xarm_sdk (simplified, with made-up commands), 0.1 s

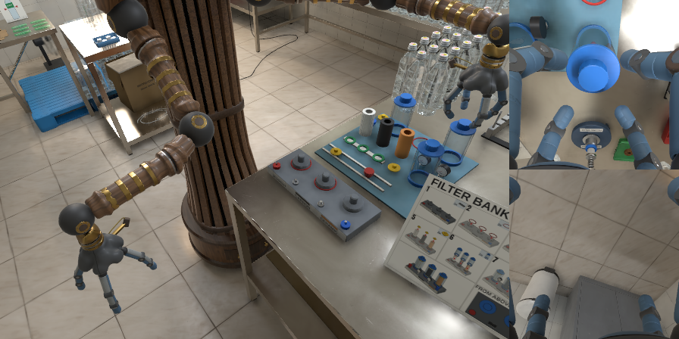R 625 -553 -6, 0 0 -100, 99 -17 0, 195, tips 0 -110 179, 109 0 179, 0 109 179, -109 0 179. L 748 679 212, 0 0 -100, -82 57 0, 87, tips 0 53 179, 53 0 179, 0 -53 179, -53 0 179. Base. Camera 1322 -325 924, -68 26 -69, 43 90 -8
right.set_servo_cartesian([624.8, -552.9, -6.5, 179.8, 0.0, 80.1])
right.set_gripper_position(850)
right.move_thumb(0.0, -109.6, 178.9)
right.move_index(109.4, 0.0, 179.0)
right.move_middle(0.0, 109.4, 179.0)
right.move_ring(-109.4, 0.0, 179.0)
left.set_servo_cartesian([747.5, 679.1, 212.4, -180.0, 0.0, -124.7])
left.set_gripper_position(377)
left.move_thumb(0.0, 53.1, 178.9)
left.move_index(52.9, -0.1, 179.0)
left.move_middle(-0.3, -53.1, 178.9)
left.move_ring(-53.3, -0.1, 178.9)
base.move(0.0, 0.0, 0.0)

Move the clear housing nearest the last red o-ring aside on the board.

left.set_servo_cartesian([747.5, 677.1, 205.8, -180.0, 0.0, -124.7])
left.set_gripper_position(298)
left.move_thumb(0.0, 42.1, 178.9)
left.move_index(41.9, -0.1, 179.0)
left.move_middle(-0.3, -42.1, 178.9)
left.move_ring(-42.3, -0.1, 178.9)
